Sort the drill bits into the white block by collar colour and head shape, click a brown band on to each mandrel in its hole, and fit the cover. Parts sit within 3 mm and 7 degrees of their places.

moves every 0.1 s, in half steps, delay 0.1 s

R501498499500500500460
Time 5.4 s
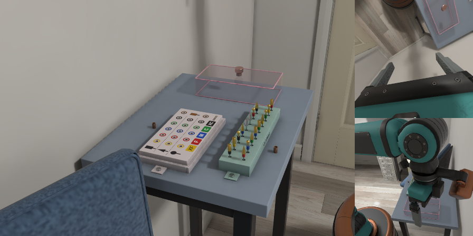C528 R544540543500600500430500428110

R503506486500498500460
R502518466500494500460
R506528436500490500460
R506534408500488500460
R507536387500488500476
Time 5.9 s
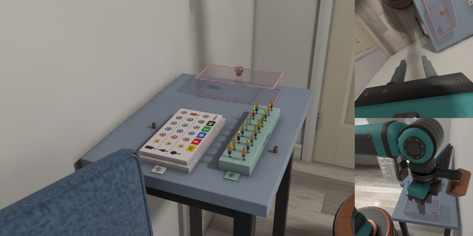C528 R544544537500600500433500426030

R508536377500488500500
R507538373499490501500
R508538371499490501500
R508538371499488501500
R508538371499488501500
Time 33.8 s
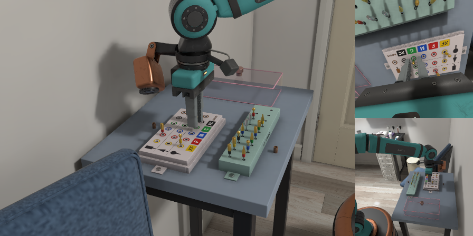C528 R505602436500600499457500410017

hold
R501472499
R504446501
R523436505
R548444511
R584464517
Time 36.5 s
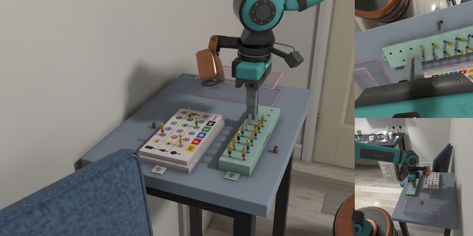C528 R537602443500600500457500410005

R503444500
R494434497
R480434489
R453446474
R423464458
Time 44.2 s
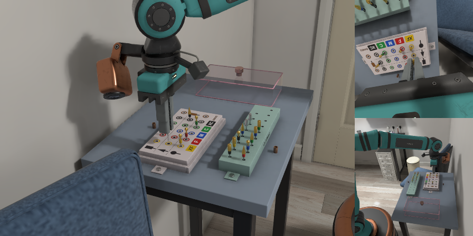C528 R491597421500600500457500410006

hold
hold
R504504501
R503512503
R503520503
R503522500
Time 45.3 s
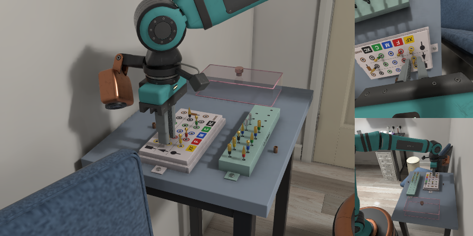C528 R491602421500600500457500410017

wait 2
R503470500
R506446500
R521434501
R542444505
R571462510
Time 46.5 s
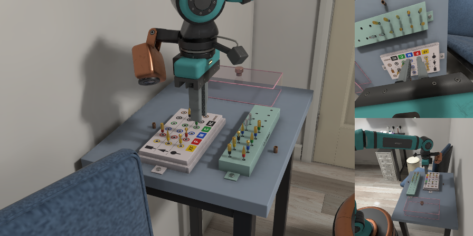C528 R512592424499600500457500410017

R620500517
R615504517
R592514514
R568524511
R540538505
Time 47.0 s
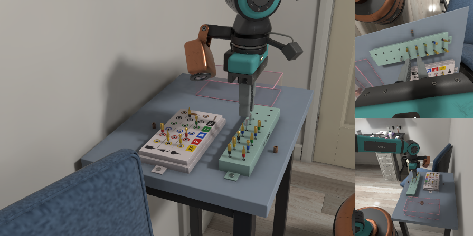C528 R533592427499600500457500410017

R520546503
R510544501
R504534501
hold
hold
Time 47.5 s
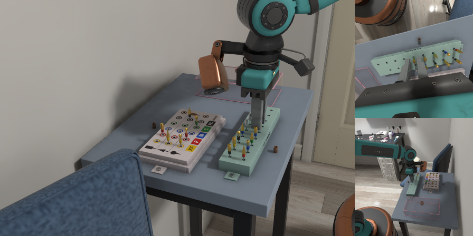C528 R537601428500600500457500410017

hold
hold
R501498499500500500490
hold
hold
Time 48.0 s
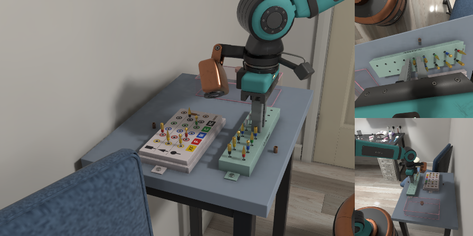C528 R537602428500600500457500410006

R503498500500500500497
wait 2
R503496500500500500506
R503486500
R503470500
R503450500
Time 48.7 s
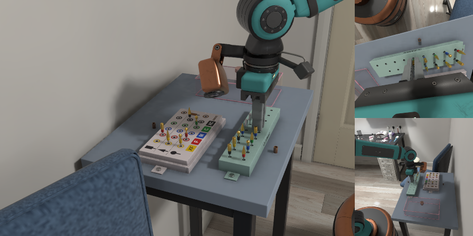C528 R537601428500600500457500410005

R500436500
R486434506
R468438510
R439456519
R415472526
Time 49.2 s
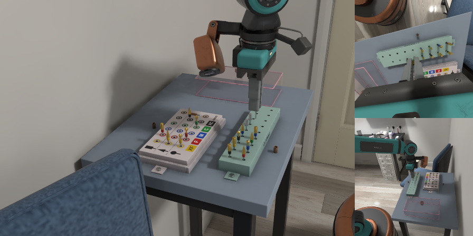C528 R533589429500600500457500410005

R397486534
R389494537
R387496538
R387498538
R389500537
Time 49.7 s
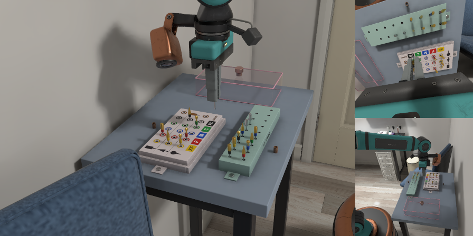C528 R511587436501600500457500410005

R394506534
R415520526
R439536519
R466546512
R486550506
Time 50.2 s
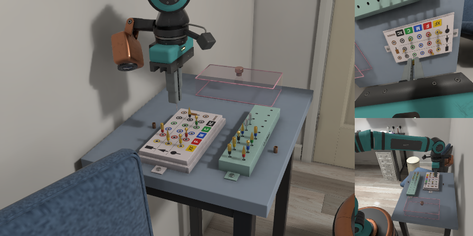C528 R494592441500600500457500410005

R497536503
hold
hold
R503500500
hold
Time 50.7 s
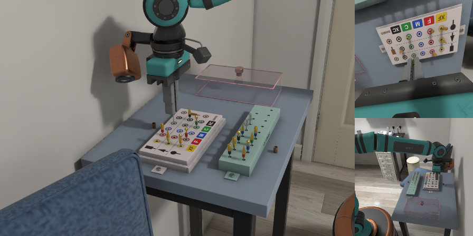C528 R493598442500600500457500410005

hold
R503504500
R504512499
R504520499
R504522499
R503518500
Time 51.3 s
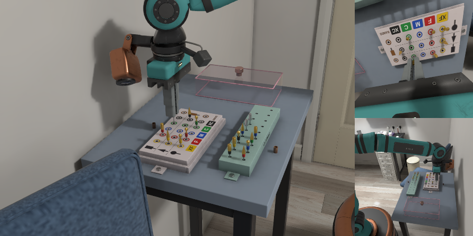C528 R493600442500600500457500410005

R503508500500500500512
hold
hold
R501498499
hold
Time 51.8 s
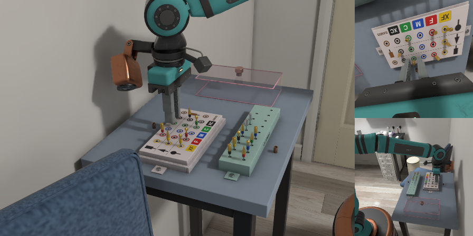C528 R493602442500600500457500410017

hold
hold
R501470501
R506446500
R520436494
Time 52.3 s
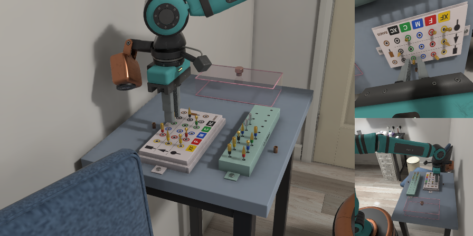C528 R493600442500600500457500410017

R539446483
R563462470
R584476459
R598488454
R607492451
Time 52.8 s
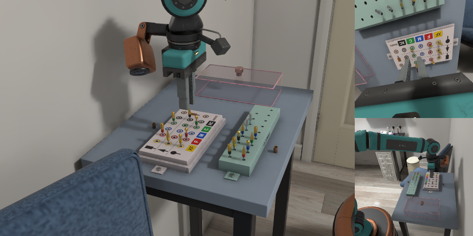C528 R503592437500600500457500410017

R608496449
R608498449
R605500449
R600504452
R582512462
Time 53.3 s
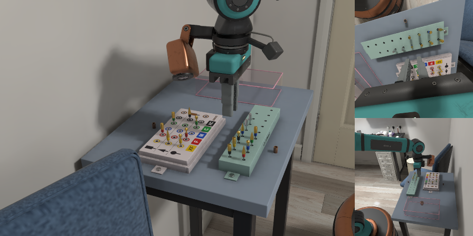C528 R525592427500600500457500410017

R562524471
R538538484
R520546491
R508544497
R503534500
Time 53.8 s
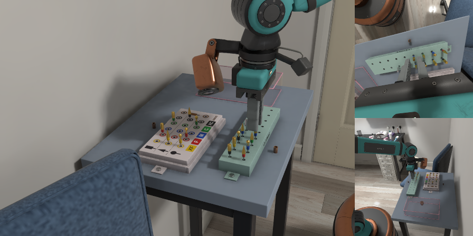C528 R534598422500600500457500410017

hold
hold
R503500500
hold
hold
R503498500499500501489
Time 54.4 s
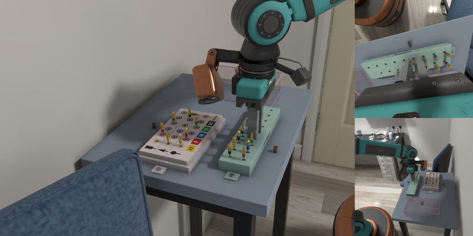C528 R534602422500600500457500410017

hold
hold
R503498500500500500497
R503490500
R503478500
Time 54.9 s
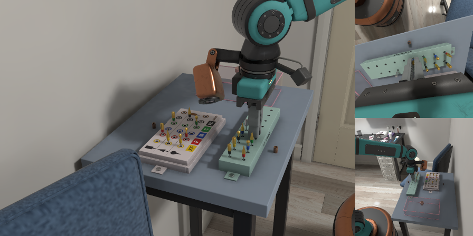C528 R535602422500600500457500410005

R503460500500500500506
R503442500
R492434503
R479434507
R454446516
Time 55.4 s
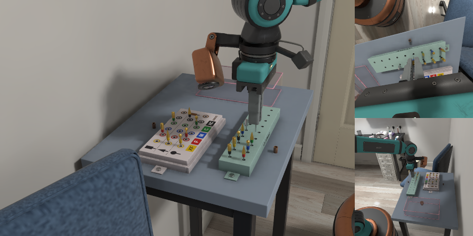C528 R534593422500600500457500410005

R427464523
R406480531
R393490535
R389496537
R386498537
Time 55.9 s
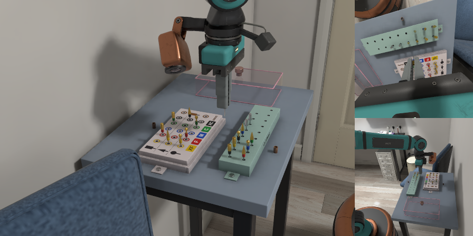C528 R515587428501600499457500410005

R386500537
R390502535
R406512531
R427528523
R454542516
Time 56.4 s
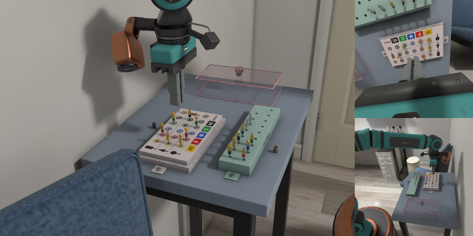C528 R493590435501600500457500410005

R476550510
R493544504
R500528500
hold
hold
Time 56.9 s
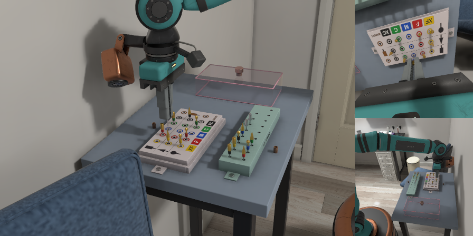C528 R490597436500600500457500410005

R503498500
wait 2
R503498500
R506502500
R506506500
R503510500
R503516500
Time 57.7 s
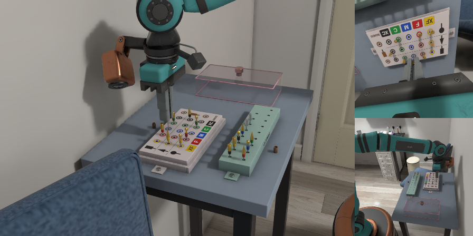C528 R490599436500600500457500410005

R503520500
R503516500
R503508500500500500512
hold
hold
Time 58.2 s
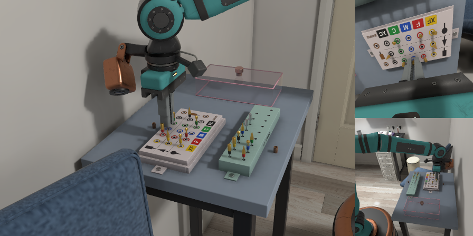C528 R490602436500600500457500410014

hold
hold
hold
hold
R503470500
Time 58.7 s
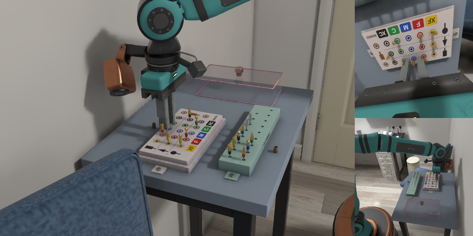C528 R490602436500600500457500410017

R504446499
R523436494
R544446487
R573464479
R599478473
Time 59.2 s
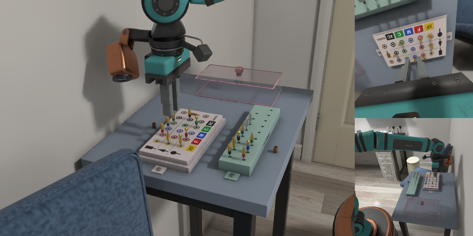C528 R494593435500600500457500410017

R617486469
R625494466
R624498465
R617504466
R594512472
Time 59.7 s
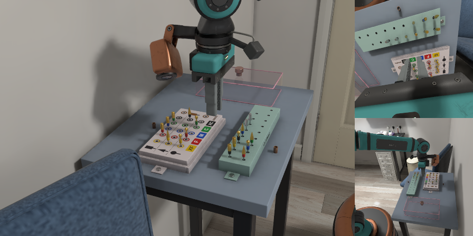C528 R517592428500600500457500410017

R569524481
R541538490500500500500
R521546496
R510544498
R504534499
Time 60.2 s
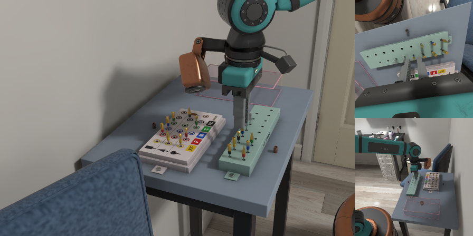C528 R528598425500600500457500410017

hold
R503508500
hold
hold
hold
R503496500500500500489
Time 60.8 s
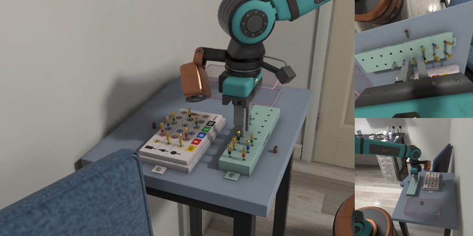C528 R529602425500600500457500410017

hold
hold
R501498499500500500497
R500496500
R500486500
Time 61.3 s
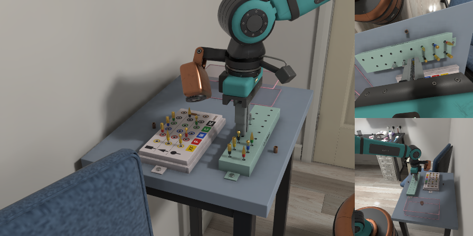C528 R529602425500600500457500410005

R503470500499500501506
R503450500
R501436501
R487434504
R468438507
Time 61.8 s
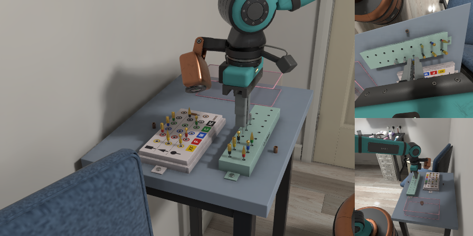C528 R528596425500600499457499410006

R442456513
R421472521
R407486524
R401494527
R403498525
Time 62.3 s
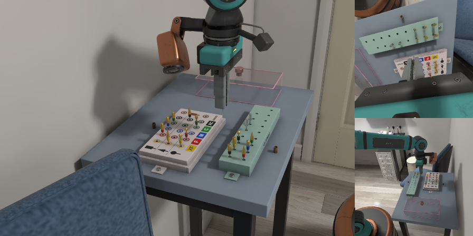C528 R514588428500600499457499410006

R407506524501500501500
R424520521
R442538516
R468548510
R484550504
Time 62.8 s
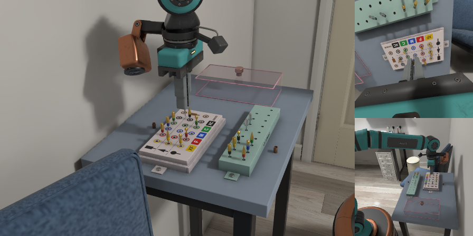C528 R499591432500600500457500410006

R499536501
hold
hold
hold
hold
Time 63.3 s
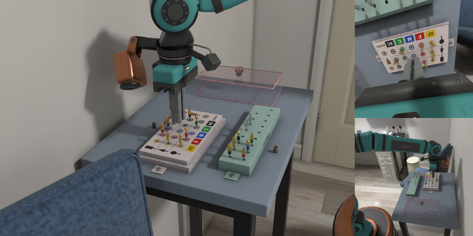C528 R497598433500600500457500410006

R500504500
R500512500
R501520501
R503522500
R503516500
R503510500500500500511
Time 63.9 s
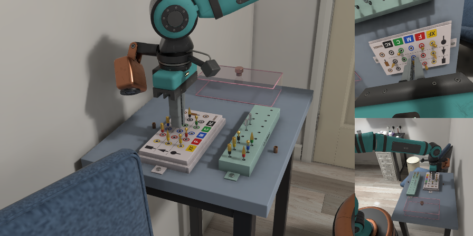C528 R496601433500600500457500410006

R503502500
hold
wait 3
R503470500
R504446499
R521436490
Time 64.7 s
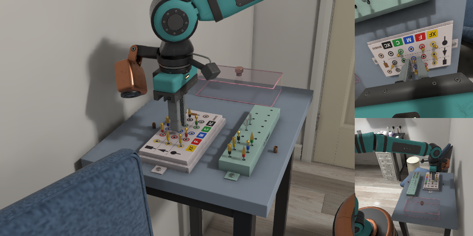C528 R496600433500600500457500410017

R541444481
R569462467
R593476456
R608488449
R614494446
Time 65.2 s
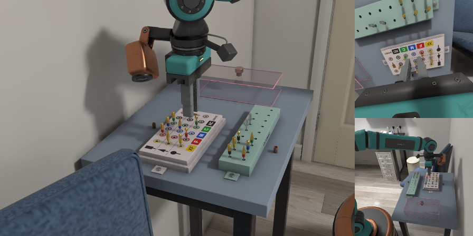C528 R505592428500600500457500410017

R614498446
R608504449
R590514459
R566526470
R539538483
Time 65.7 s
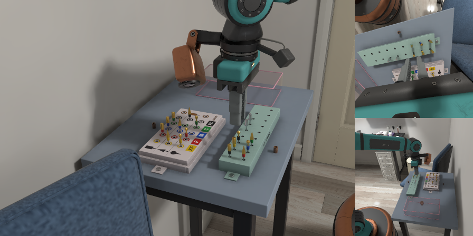C528 R528593418499600500457500410017

R520546491
R508542497
R503532500
R503518500
hold
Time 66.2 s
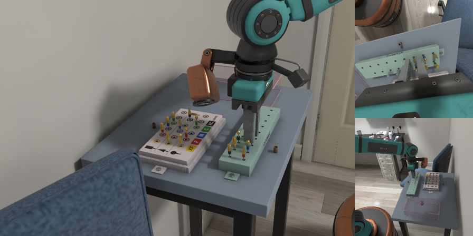C528 R532601416500600500457500410017

R503502500
hold
hold
R503498500500500500490
hold
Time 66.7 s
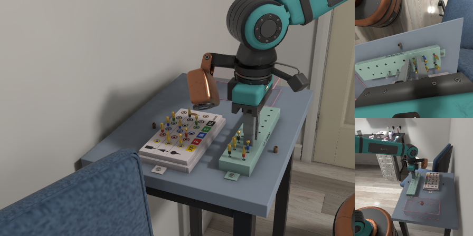C528 R532602416500600500457500410016

hold
R501496501500500500497
hold
hold
R501492499500500500506
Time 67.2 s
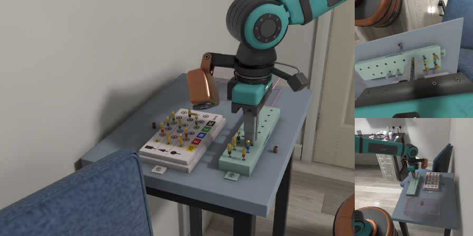C528 R532602416500600500457500410005

R501480499
R503462500
R503442500
R494432506
R483434514
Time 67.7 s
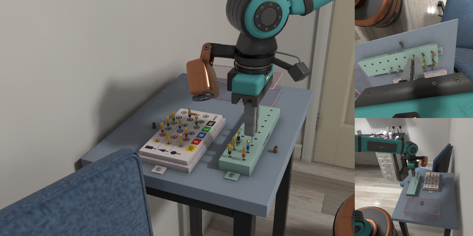C528 R531595416500600500457500410006

R459446530
R434464550
R412480565
R398490576
R393496578
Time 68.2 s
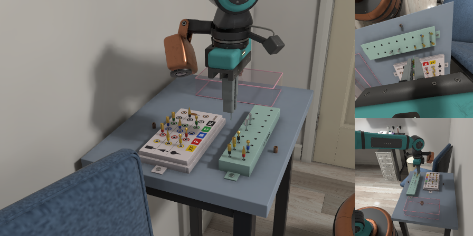C528 R518588426501600499457500410006

R398500576
R410512566
R433528552
R459542533
R480550517
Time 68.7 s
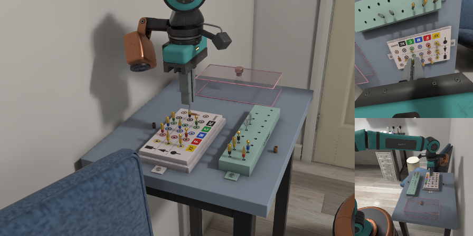C528 R500591438501600500457500410006

R494544506
R499528501
hold
R503502500
hold
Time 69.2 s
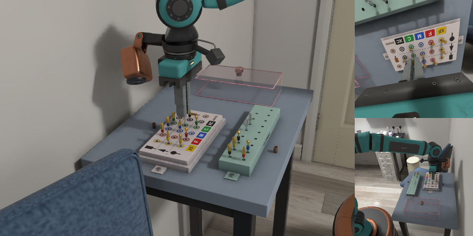C528 R499598439500600500457500410006

hold
R503504500
R503512500
R503520500
R503522500
R503516500
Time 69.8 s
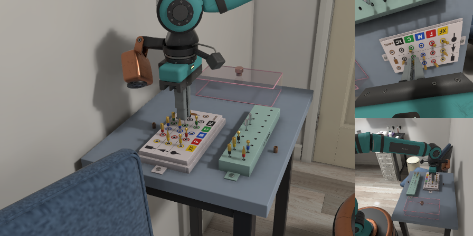C528 R499600439500600500457500410006

R503508500500500500511
hold
hold
hold
hold
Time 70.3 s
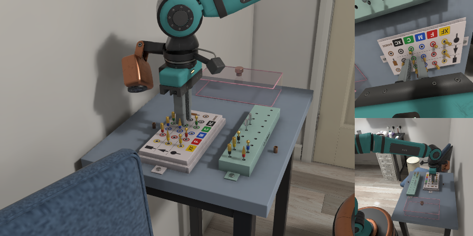C528 R499602439500600500457500410017

hold
R503472500
R504448499
R515436490
R529444478
R550462463
